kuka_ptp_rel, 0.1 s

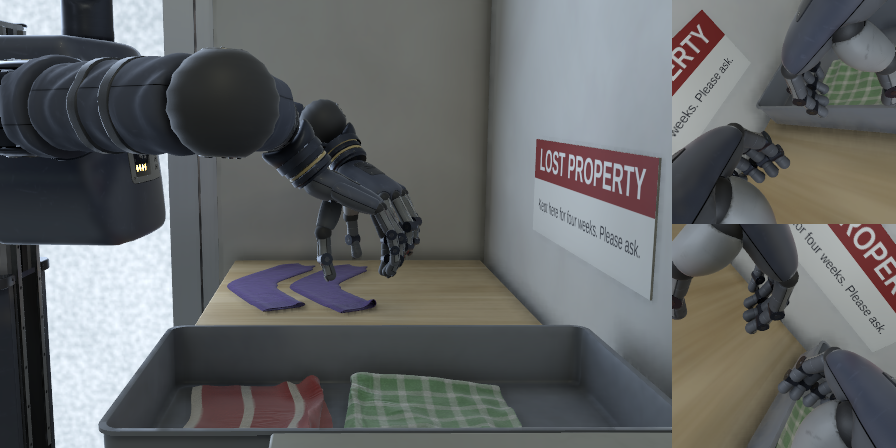R joints 91 41 -95 136 48 -86 82, 434 -90 146, 7 -8 -99, 97 26 4, 58, tips 15 10 124, 21 83 126, 4 84 125, -13 84 122, -27 86 109. L joints 81 41 -85 128 51 -65 55, 455 27 148, 7 -8 -99, -78 62 -11, 59, tips 15 -10 124, 21 -84 125, 4 -83 125, -13 -84 122, -28 -86 109. Torso joints 653. Base. Camera 473 -1061 355, -7 99 -15, 100 7 0

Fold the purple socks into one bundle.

R: PTP_REL {A1 -1.25, A2 -2.47, A3 0.07, A4 -1.75, A5 -0.86, A6 -0.57, A7 2.03}
R: GRIP(58.3)
L: PTP_REL {A1 -0.40, A2 2.84, A3 -0.28, A4 -2.11, A5 3.04, A6 3.01, A7 -5.39}
L: GRIP(58.9)
